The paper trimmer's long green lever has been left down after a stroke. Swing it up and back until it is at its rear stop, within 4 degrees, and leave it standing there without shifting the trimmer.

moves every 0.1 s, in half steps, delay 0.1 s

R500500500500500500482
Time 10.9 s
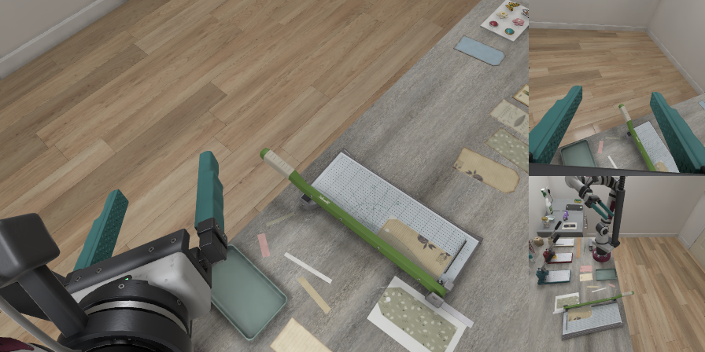C560 R475573293487546588593476527080

R502512505499496497500
R506532514501492494500
R511556526501488489500
R516580538499486484500
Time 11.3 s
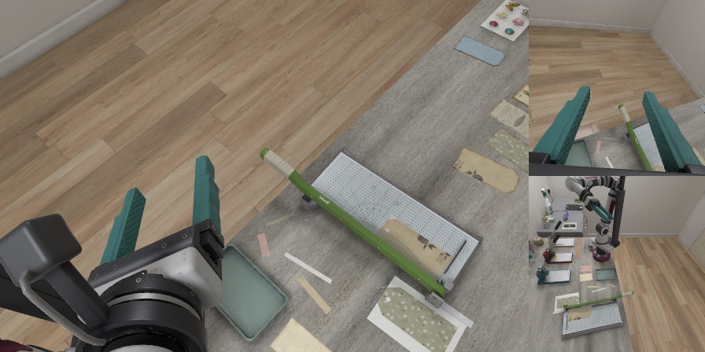C560 R475578295484546587591473531062

R520596547500486479500
R524606553500488475500
R526610559498490474500
R526610561498492474500
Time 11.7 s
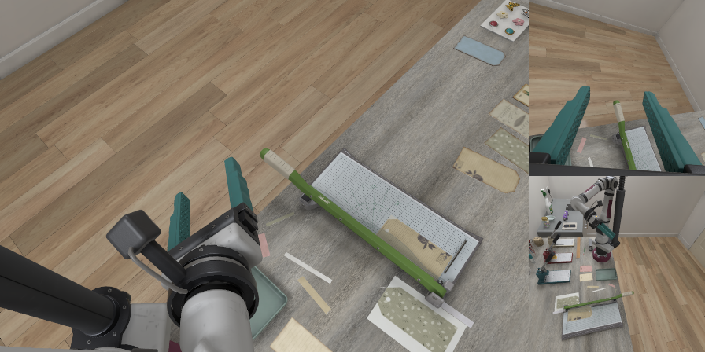C560 R480599306482549585582460540062

R525610563499496472500
R524608562499498472500
R524608562498500474500
R525608563496502473500
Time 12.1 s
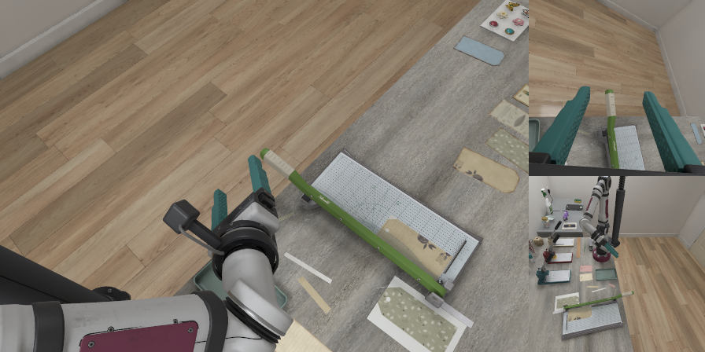C560 R485623320487552584571446545062

R525608563494504472500
R525608560493506471500
R522600557493508471500
R519590550492512473500
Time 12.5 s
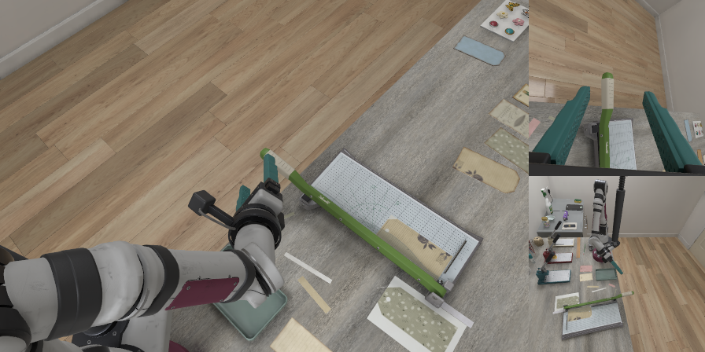C560 R491646334498556583560435546062

R518578543489514474500
R517568536489516474500
R515556531491518475500
R515544524494518477500
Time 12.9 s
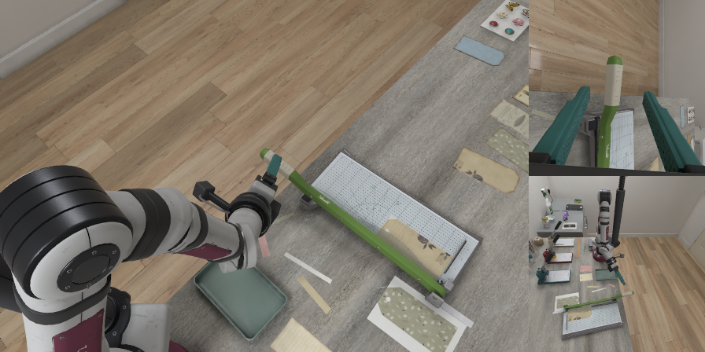C560 R494662343517560578552427545062

R511530517494514481500
R509518514496510486500
R505510507497506492500
hold
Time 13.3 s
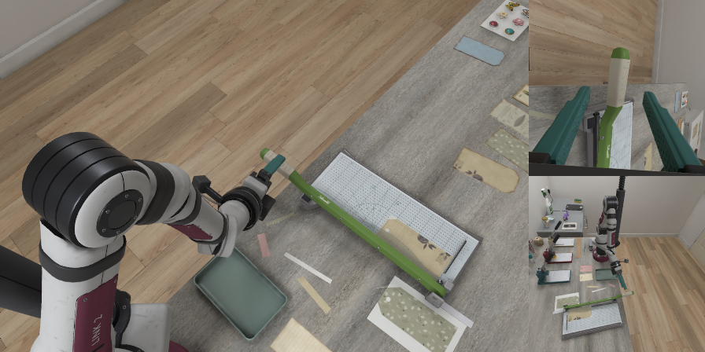C560 R496668347531560573547423543062

hold
R501500503
R505508512
R510518523
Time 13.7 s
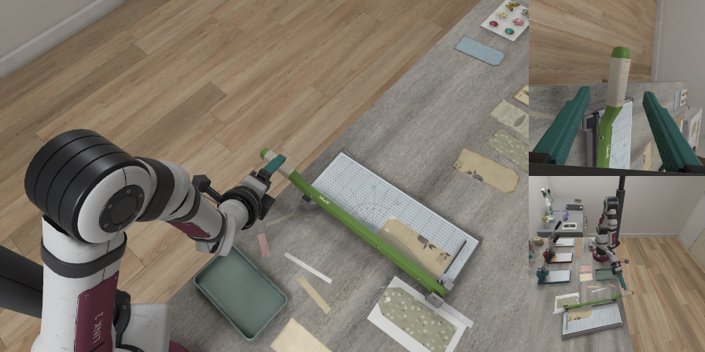C560 R497668348532560573547423543062

R513526532
R514530537
R514528537
R513524532
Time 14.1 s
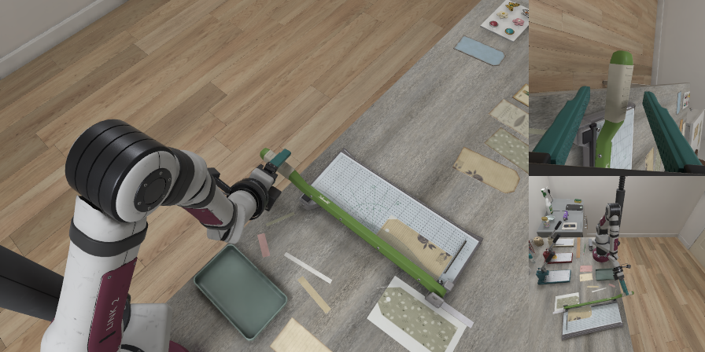C560 R500674355532560573547423543062

R510518523
R507512517
R503506508
hold
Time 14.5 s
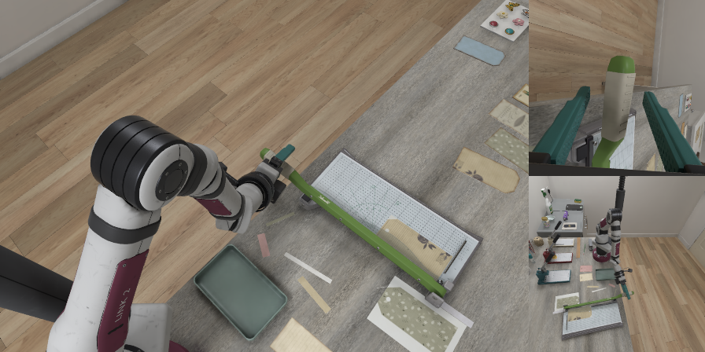C560 R502678360532560573547423543062

R500502500
hold
R500500500500500500460
hold
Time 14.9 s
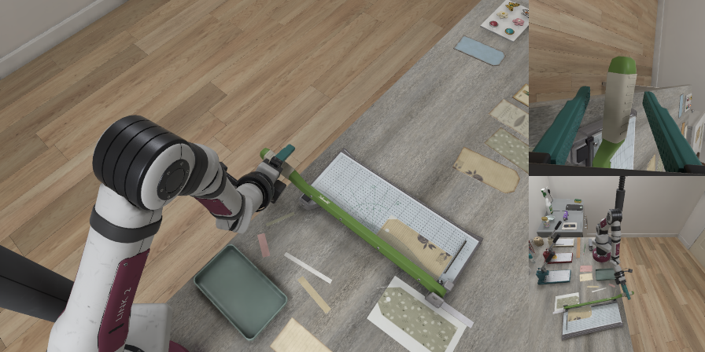C560 R502678360532560573547423543062

hold
hold
hold
hold
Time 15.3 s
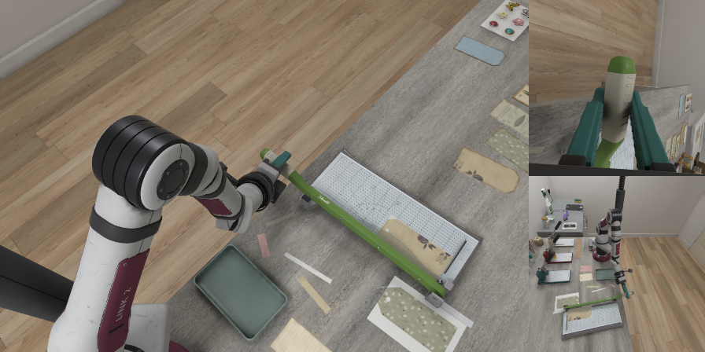C560 R502678360532560573547423543025

R500498500500500500495
R501488498502500501500
R502474496504500505500
R505458496509500509500
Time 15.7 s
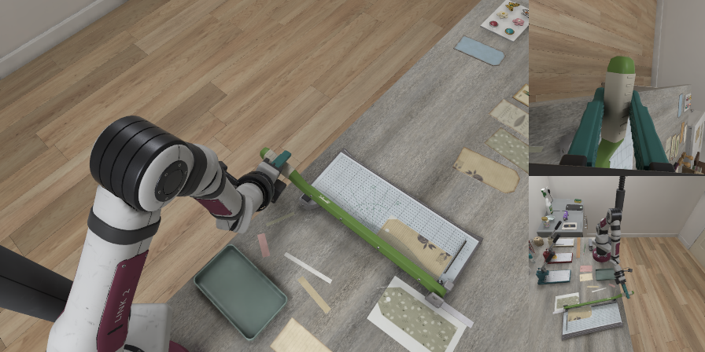C560 R502676359531560574548423542025

R507446495510500512500
R513430493513500514500
R516420491517500516500
R521412486518500516500
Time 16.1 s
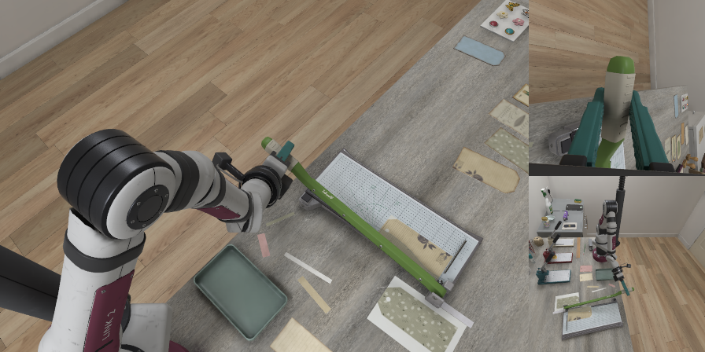C560 R503664358525556579556425536025

R525408482519500519500
R530408477519502519500
R534410475519502519500
R537412472519502519500
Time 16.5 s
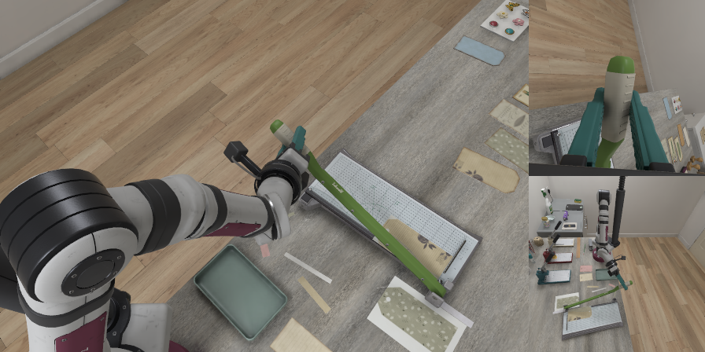C560 R508645353517548586567430526025

R541416470519502519500
R545418467519502519500
R546420463519502519500
R550424461519502519500
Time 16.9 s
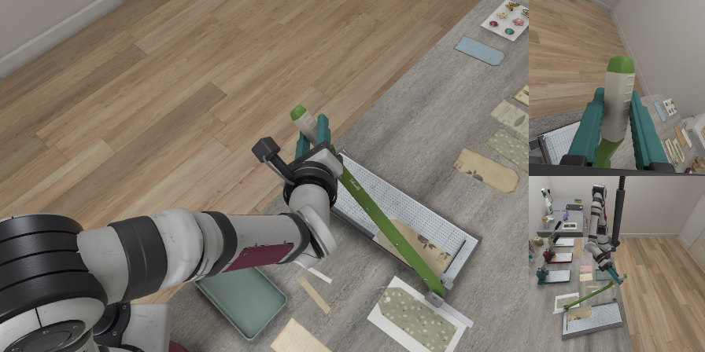C560 R516627346510538592577439517025

R553428460519502519500
R555430456519502519500
R558434454519502519500
R555444456518502516500
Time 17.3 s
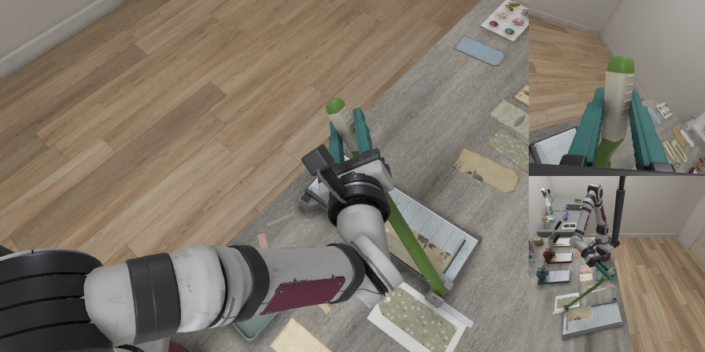C560 R527612337505527596586450509025

R551452459517502516500
R544462464514500512500
R536470471512500511500
R526480480508502506500
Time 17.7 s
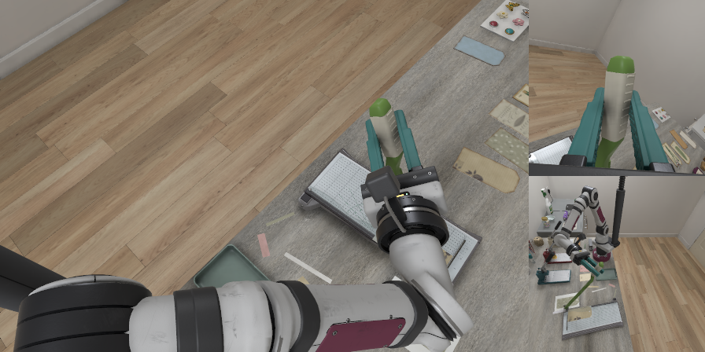C560 R536602328503517599591460504025

R519486485505502503500
hold
R504498497503500499500
hold
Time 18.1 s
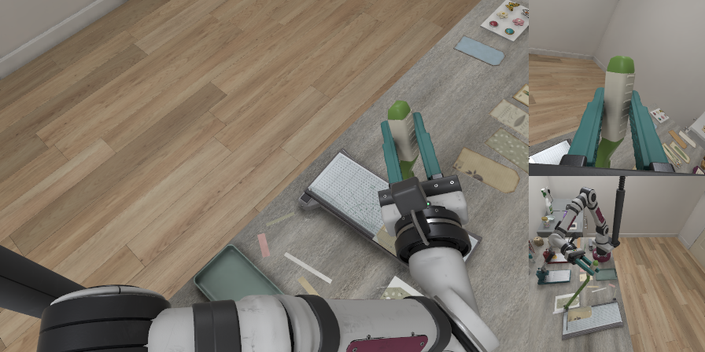C560 R539600326503514599593463503025

hold
R500500500501500498540
R500500500501500498540
R500500500501500498540
R500500500500500500534
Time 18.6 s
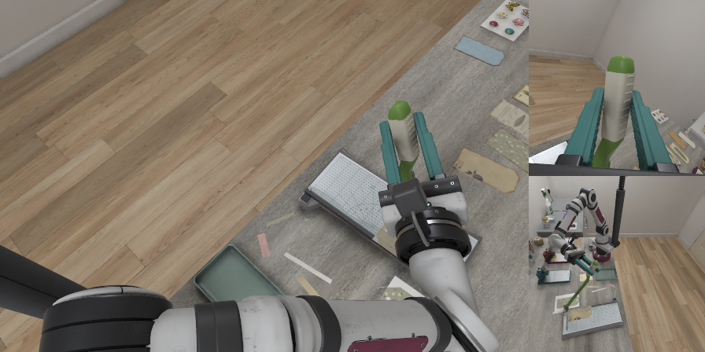C560 R539600326503513599593463502036

hold
hold
R499498497
R498494483
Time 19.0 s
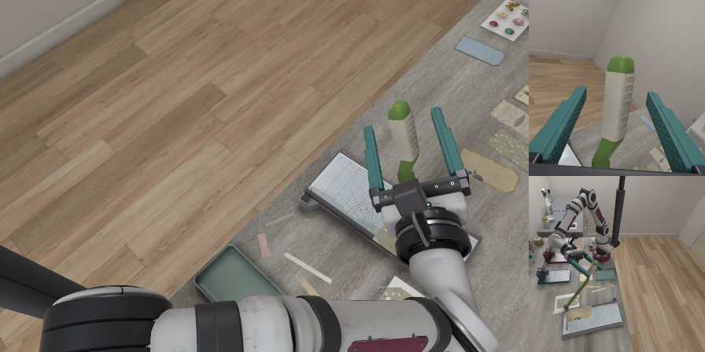C560 R539600326503513599593463502070

R496488464
R494480443
R494476427
R492474421500500500500
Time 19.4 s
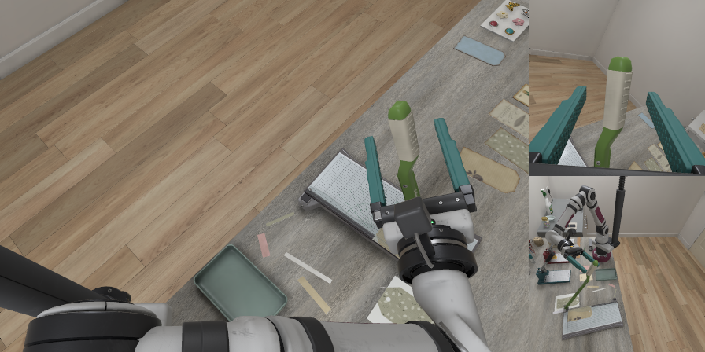C560 R538597318503513599593462502070

R492474426
R493480440
R496486457
R498492478
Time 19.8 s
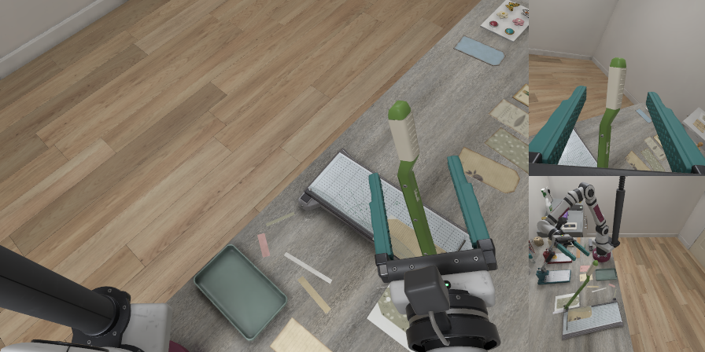C560 R537592303504513599593462502070

R499496493
hold
hold
hold
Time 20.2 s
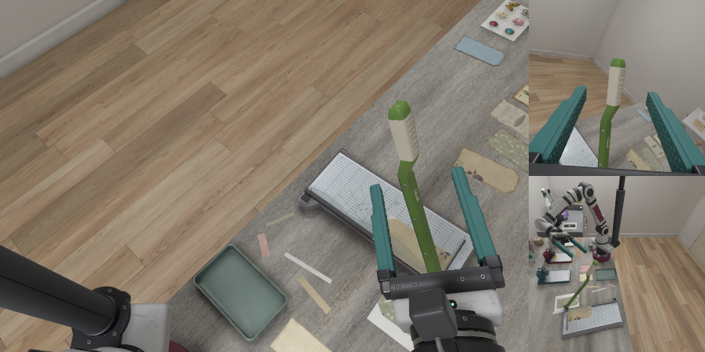C560 R536591300503513599593462502070

hold
hold
hold
hold
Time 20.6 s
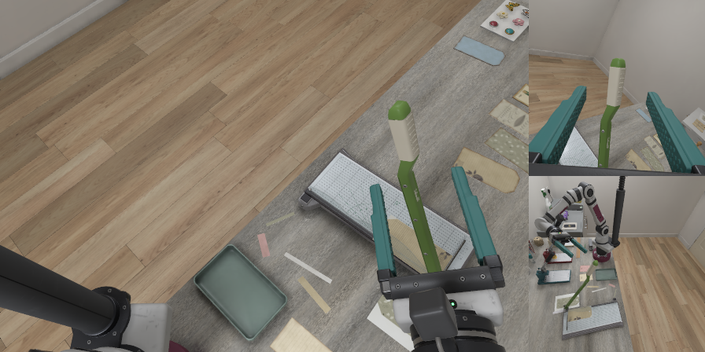C560 R536591300503513599593462502070

hold
hold
hold
hold
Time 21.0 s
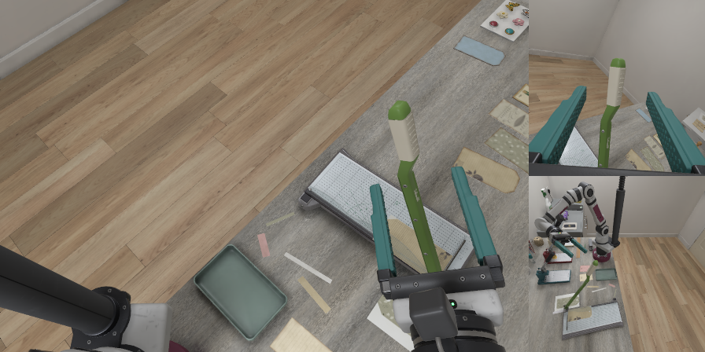C560 R536591300503513599593462502070

done
